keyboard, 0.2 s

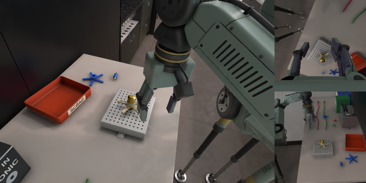R 78 299 270, 0 100 0, -97 0 -26, 65. Base. Camera 511, 6 67 74, 100 -9 0

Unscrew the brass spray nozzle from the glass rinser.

> a12 f1 w29 e20 x25
